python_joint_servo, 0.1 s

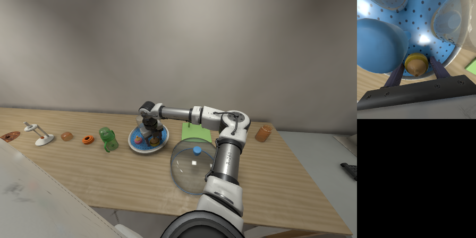R joints 6 95 -94 106 -87 84 -144, 579 356 44, 0 0 -100, 89 -45 0, 68. Torso joints 613. Base. Head 26 41. Camera 246 37 593, 68 33 -65, 44 -90 0
arm.servo_j([0.109, 1.652, -1.648, 1.845, -1.516, 1.472, -2.509])
arm.gripper.move(0.068)
torso.move(0.613)
base.move(0.000, 0.000, 0.000)
head.move(0.456, 0.713)

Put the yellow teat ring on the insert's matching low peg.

arm.servo_j([0.109, 1.657, -1.642, 1.846, -1.510, 1.477, -2.510])
arm.gripper.move(0.078)
